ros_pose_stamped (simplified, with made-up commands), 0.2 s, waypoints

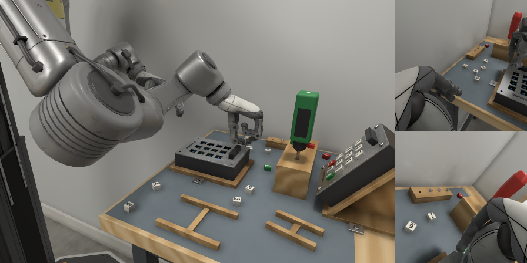R 591 -125 945, 10 -1 -99, 99 -12 10, 0, tips 18 41 122, 19 59 124, 7 47 74, -11 45 66. L 377 75 980, 5 -59 -81, -98 -17 6, 104, tips 9 10 133, 25 -112 135, 6 -113 135, -11 -113 131. Base. Camera 361 -742 1230, 15 92 -36, 99 -16 1
right_pose: {position: {x: 0.5910, y: -0.1255, z: 0.9449}, orientation: {x: 0.748, y: 0.662, z: 0.036, w: 0.038}}
right_gripper: {position: 0.0000}
right_thumb: {thumb_x: 0.0181, thumb_y: 0.0413, thumb_z: 0.1222}
right_index: {index_x: 0.0194, index_y: 0.0593, index_z: 0.1244}
right_middle: {middle_x: 0.0070, middle_y: 0.0470, middle_z: 0.0740}
right_ring: {ring_x: -0.0106, ring_y: 0.0446, ring_z: 0.0661}
left_pose: {position: {x: 0.3767, y: 0.0754, z: 0.9801}, orientation: {x: 0.733, y: -0.605, z: 0.217, w: 0.222}}
left_gripper: {position: 0.1037}
left_thumb: {thumb_x: 0.0088, thumb_y: 0.0100, thumb_z: 0.1331}
left_index: {index_x: 0.0249, index_y: -0.1124, index_z: 0.1349}
left_middle: {middle_x: 0.0065, middle_y: -0.1126, middle_z: 0.1353}
left_ring: {ring_x: -0.0113, ring_y: -0.1132, ring_z: 0.1313}
base: {forward: 0.0000, left: 0.0000, turn_left: 0.000}

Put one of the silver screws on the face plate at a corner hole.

right_pose: {position: {x: 0.5907, y: -0.1259, z: 0.9450}, orientation: {x: 0.748, y: 0.662, z: 0.034, w: 0.038}}
right_gripper: {position: 0.0003}
right_thumb: {thumb_x: 0.0191, thumb_y: 0.0455, thumb_z: 0.1208}
right_index: {index_x: 0.0194, index_y: 0.0554, index_z: 0.1221}
right_middle: {middle_x: 0.0069, middle_y: 0.0470, middle_z: 0.0738}
left_pose: {position: {x: 0.3772, y: 0.0752, z: 0.9801}, orientation: {x: 0.733, y: -0.605, z: 0.217, w: 0.222}}
left_thumb: {thumb_x: 0.0088, thumb_y: 0.0099, thumb_z: 0.1331}
